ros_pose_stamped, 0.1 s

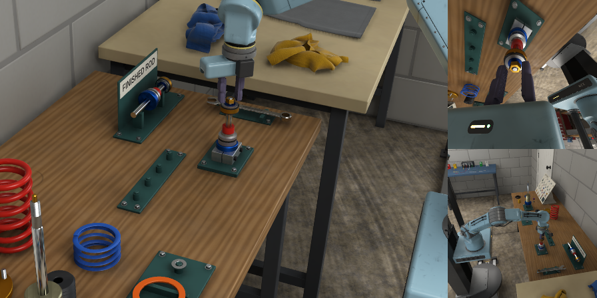R 601 -121 159, 0 0 -100, -74 -67 0, 26. Camera 197 1211 860, 26 -82 -51, -94 -33 6
pose: {position: {x: 0.6014, y: -0.1211, z: 0.1586}, orientation: {x: 0.914, y: -0.406, z: 0.001, w: 0.000}}
gripper: {position: 0.0261}

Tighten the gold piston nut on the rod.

pose: {position: {x: 0.6057, y: -0.1223, z: 0.1576}, orientation: {x: 0.969, y: -0.245, z: 0.001, w: 0.000}}
gripper: {position: 0.0001}
